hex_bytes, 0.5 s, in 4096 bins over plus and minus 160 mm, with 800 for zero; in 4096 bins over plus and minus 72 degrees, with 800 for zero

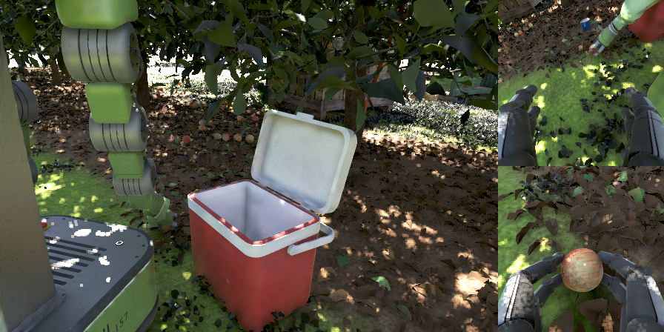R -338 701 1208, -12 69 71, 99 0 17, 48, tips 19 -32 147, 18 32 146, -18 33 147, -18 -33 147. L -718 492 986, 57 58 58, 52 30 -80, 126, tips 18 74 147, 18 -74 147, -18 -74 147, -18 74 147. Camera 741, 1 34 94, 100 -2 0

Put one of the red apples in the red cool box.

C948F35737BA7E1859BD7800800800800800800800800800800800800800800800800800800000800800800800800800800800800800800800
